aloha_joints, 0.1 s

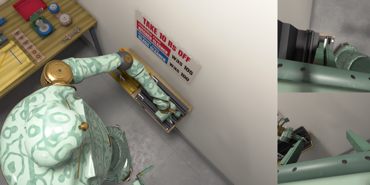R joints -30 48 -26 125 110 27 95, 326 -219 220, 90 32 -29, 28 -94 -18, 110. L joints 62 20 -107 67 -111 34 -20, 483 63 77, 21 -40 -89, -89 -46 0, 4. Torso joints 545. Base. Camera 250 -129 1373, 7 29 -95, 97 -23 0
[1.081, 0.356, -1.868, 1.166, -1.935, 0.587, -0.341, 0.03, -0.520, 0.838, -0.454, 2.186, 1.928, 0.476, 1.652, 1.00, 0.545, 0.000, 0.000, 0.000]

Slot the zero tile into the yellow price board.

[1.109, 0.377, -1.872, 1.218, -1.962, 0.607, -0.303, 0.00, -0.521, 0.838, -0.454, 2.186, 1.928, 0.476, 1.652, 1.00, 0.545, 0.000, 0.000, 0.000]
